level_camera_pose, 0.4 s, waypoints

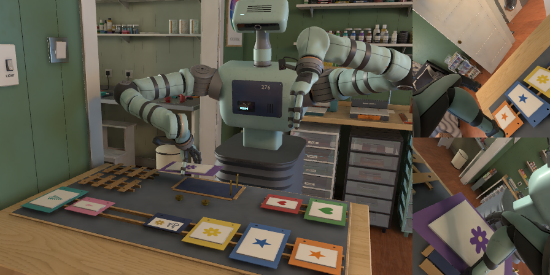R -48 417 1203, 9 100 0, 37 -3 93, 81, tips 13 -21 97, 18 100 98, 3 100 100. L 218 169 857, 0 100 0, 39 0 92, 81, tips 13 10 103, 18 -89 104, 3 -90 105. Base. Camera 1267, 0 24 97, 100 -2 0
R488604551509600500537497593081t500500500i500500500m500500500 L555542464500600500539500592081t500500500i500500500m500500500 B500500500

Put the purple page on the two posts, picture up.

R492604550508600501538496592081t500502501i500498500m500497501
